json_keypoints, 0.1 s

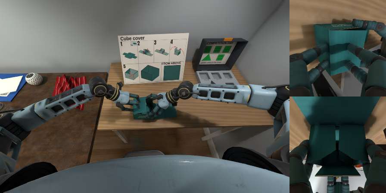R 385 -52 54, 3 68 -74, -100 4 0, 97, tips 18 -57 134, 19 56 134, -19 55 134, -19 -56 134. L 388 30 81, -1 -60 -80, -2 -80 60, 34, tips 19 25 130, 19 -25 130, -19 -25 130, -19 22 129. Base. Head -4 58. Camera 120 -4 597, 53 -4 -85, -7 -100 0
{"right": {"points": [381.4, -133.6, 142.8, 443.2, -54.9, 54.6, 326.5, -50.0, 54.4], "thumb": [18.2, -57.1, 133.5], "index": [18.6, 56.0, 134.1], "middle": [-18.6, 55.3, 134.0], "ring": [-18.6, -56.2, 133.8]}, "left": {"points": [389.3, 101.9, 176.7, 387.0, 8.3, 96.9, 388.1, 51.7, 64.4], "thumb": [18.7, 25.3, 129.7], "index": [18.6, -25.1, 129.6], "middle": [-18.6, -25.4, 129.5], "ring": [-18.6, 21.8, 128.9]}, "base": [0.0, 0.0, 0.000], "head": [-0.069, 1.012]}

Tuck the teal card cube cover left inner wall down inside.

{"right": {"points": [381.2, -132.2, 138.1, 435.8, -54.4, 48.9, 333.8, -50.0, 48.7], "thumb": [18.2, -41.5, 135.9], "index": [18.6, 27.3, 136.1], "middle": [-18.6, 27.7, 136.1], "ring": [-18.6, -28.5, 136.2]}, "left": {"points": [388.6, 93.4, 168.6, 386.7, 6.5, 81.9, 387.8, 50.1, 53.7], "thumb": [18.7, 28.3, 130.7], "index": [18.6, -29.1, 130.5], "middle": [-18.6, -28.4, 130.5], "ring": [-18.6, 28.8, 130.9]}, "base": [0.2, -0.1, 0.000], "head": [-0.069, 1.011]}
